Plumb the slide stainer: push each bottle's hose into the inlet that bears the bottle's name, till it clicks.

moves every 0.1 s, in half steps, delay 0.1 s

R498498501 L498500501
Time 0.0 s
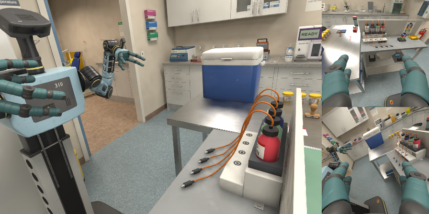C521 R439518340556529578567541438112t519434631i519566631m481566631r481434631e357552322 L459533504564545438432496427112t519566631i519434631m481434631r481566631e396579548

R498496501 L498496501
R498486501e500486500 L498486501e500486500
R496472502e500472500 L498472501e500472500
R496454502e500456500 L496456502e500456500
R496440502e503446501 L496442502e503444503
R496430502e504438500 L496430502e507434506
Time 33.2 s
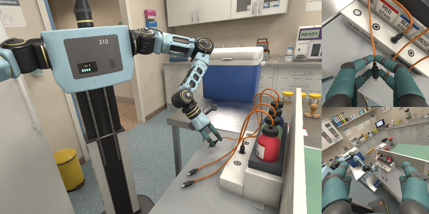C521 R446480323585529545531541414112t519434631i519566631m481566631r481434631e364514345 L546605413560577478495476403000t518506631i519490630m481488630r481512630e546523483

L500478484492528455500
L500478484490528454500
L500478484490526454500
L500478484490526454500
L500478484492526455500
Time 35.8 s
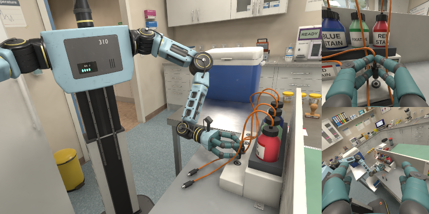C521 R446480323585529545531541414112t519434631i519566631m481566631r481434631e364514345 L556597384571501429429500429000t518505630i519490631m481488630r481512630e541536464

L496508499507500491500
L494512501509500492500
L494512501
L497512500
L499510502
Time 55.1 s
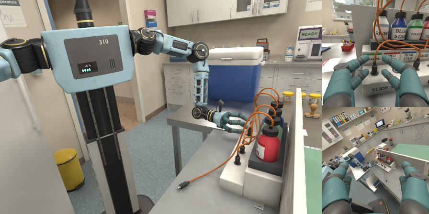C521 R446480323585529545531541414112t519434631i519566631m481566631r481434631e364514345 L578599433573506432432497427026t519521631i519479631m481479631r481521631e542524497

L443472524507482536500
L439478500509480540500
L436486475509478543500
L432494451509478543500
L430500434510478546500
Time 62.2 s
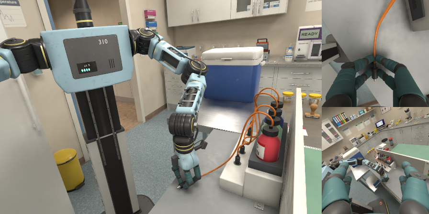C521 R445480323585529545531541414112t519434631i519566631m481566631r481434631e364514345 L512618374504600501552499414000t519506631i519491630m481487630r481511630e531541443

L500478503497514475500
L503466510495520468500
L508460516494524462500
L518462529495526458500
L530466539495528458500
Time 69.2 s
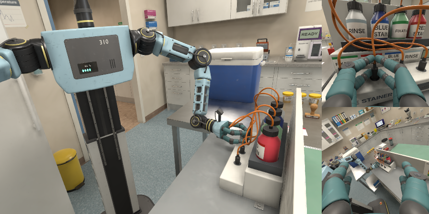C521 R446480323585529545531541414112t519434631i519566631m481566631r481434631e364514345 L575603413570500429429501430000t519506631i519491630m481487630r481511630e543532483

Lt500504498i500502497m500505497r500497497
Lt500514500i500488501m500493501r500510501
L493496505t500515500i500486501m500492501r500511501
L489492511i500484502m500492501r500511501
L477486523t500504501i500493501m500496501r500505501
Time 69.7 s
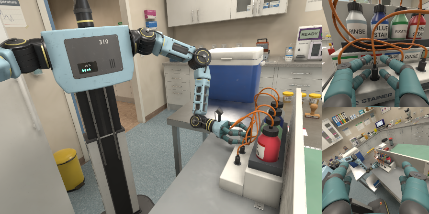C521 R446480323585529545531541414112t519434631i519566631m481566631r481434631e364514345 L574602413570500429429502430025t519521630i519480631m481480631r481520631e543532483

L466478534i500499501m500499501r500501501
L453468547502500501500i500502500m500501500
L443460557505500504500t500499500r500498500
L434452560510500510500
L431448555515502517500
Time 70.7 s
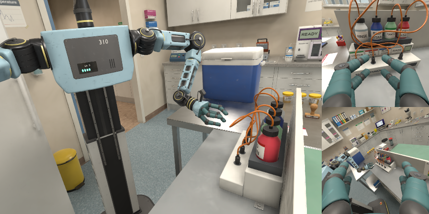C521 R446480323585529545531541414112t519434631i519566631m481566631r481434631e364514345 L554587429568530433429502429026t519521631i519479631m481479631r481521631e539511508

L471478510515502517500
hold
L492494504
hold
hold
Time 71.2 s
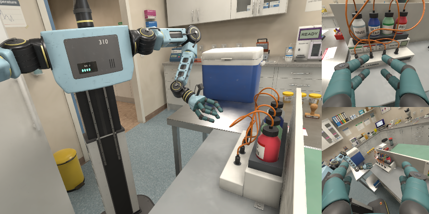C521 R446480323585529545531541414112t519434631i519566631m481566631r481434631e364514345 L550585430565539434428501430026t519521631i519479631m481479631r481521631e537507513

L499498502
hold
hold
hold
hold
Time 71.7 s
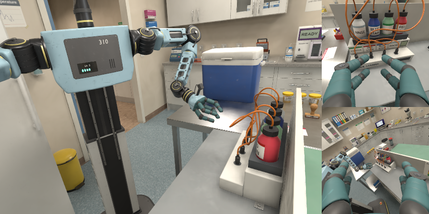C521 R446480323585529545531541414112t519434631i519566631m481566631r481434631e364514345 L550585430565539434428501430026t519521631i519479631m481479631r481521631e536507513

hold
hold
hold
hold
hold
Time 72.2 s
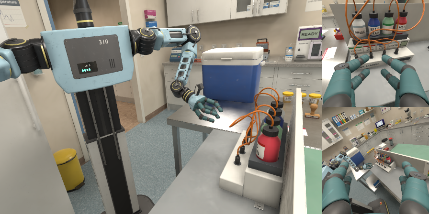C521 R446480323585529545531541414112t519434631i519566631m481566631r481434631e364514345 L550585430565539434428501430026t519521631i519479631m481479631r481521631e536507513

done
